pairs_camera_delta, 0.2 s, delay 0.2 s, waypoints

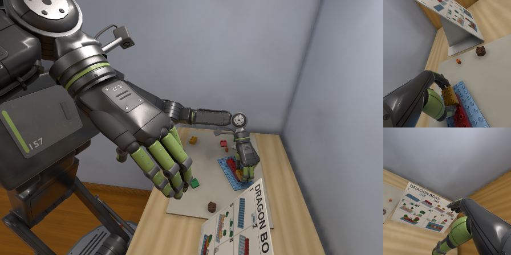R -62 60 297, 1 84 54, 91 22 -35, 96, tips 15 -12 123, 21 106 124, 4 106 125, -13 107 122, -28 104 102. L 209 193 795, 1 85 53, -26 -51 82, 42, tips 15 -18 124, 24 -75 125, 6 -75 125, -10 -43 56, -22 -41 51. Base. Camera 648, -1 -84 -54

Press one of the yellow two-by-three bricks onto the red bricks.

R: position x=+0 y=+0 z=+0 | L: position x=-3 y=+12 z=+10 rotation rx=+0.2 ry=-0.5 rz=-0.2 grip=-14 thumb thumb_x=+3 thumb_y=-31 thumb_z=-9 index index_x=-1 index_y=+15 index_z=-3 middle middle_x=-1 middle_y=+17 middle_z=-5 ring ring_x=+0 ring_y=+1 ring_z=+0 little little_x=+1 little_y=+1 little_z=+1 | base forward=+0 left=+0 turn_left=-0.1
